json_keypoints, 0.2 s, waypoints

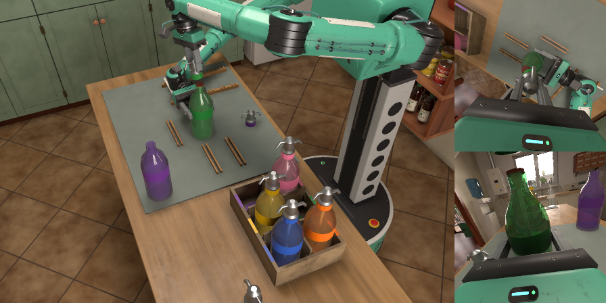R 603 -79 114, -6 100 0, 100 6 0, 78. L 602 -108 275, -6 22 -97, 28 -93 -23, 27. Base. Camera 979 984 1055, -28 -64 -71, -91 42 -2
{"right": {"points": [610.0, -198.4, 113.3, 553.5, -81.7, 113.8, 651.6, -75.6, 113.7]}, "left": {"points": [609.4, -135.0, 391.9, 608.7, -130.0, 269.8, 595.9, -86.4, 280.5]}, "base": [0.0, 0.0, 0.000]}

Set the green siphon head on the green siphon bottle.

{"right": {"points": [610.0, -197.8, 114.3, 558.5, -80.8, 115.0, 646.5, -75.3, 114.9]}, "left": {"points": [609.9, -121.4, 379.9, 605.5, -103.9, 260.8, 600.0, -85.2, 265.4]}, "base": [0.1, 0.0, 0.000]}
